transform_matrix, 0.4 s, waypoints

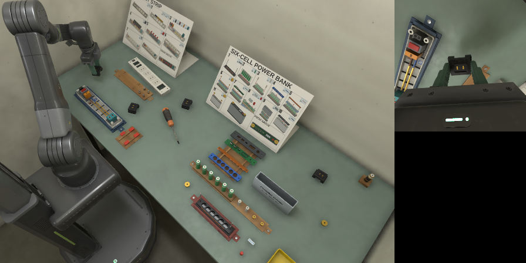R 432 387 914, 0 0 -100, 80 60 0, 43. Base. Camera 31 -693 1944, 39 38 -84, 70 -72 1
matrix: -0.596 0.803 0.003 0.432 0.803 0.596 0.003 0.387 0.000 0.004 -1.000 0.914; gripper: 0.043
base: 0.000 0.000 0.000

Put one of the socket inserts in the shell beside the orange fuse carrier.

matrix: -0.193 0.981 -0.001 0.353 0.981 0.193 -0.004 0.324 -0.003 -0.002 -1.000 0.921; gripper: 0.032
